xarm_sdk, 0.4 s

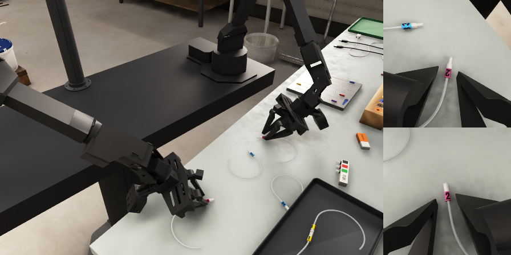R 417 -2 11, 27 52 -81, 89 -47 -1, 25. L 378 297 14, -34 -46 -82, -79 62 -2, 25. Camera 729 -308 572, -58 52 -63, 66 75 0
right.set_servo_cartesian([417.3, -2.4, 11.5, -179.6, -36.2, 62.0])
right.set_gripper_position(316)
left.set_servo_cartesian([378.1, 297.0, 13.8, -178.7, -34.8, -128.8])
left.set_gripper_position(321)

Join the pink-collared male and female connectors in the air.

right.set_servo_cartesian([418.8, -3.1, 11.4, -179.7, -36.2, 61.9])
right.set_gripper_position(240)
left.set_servo_cartesian([377.2, 297.2, 11.8, -179.1, -35.1, -128.6])
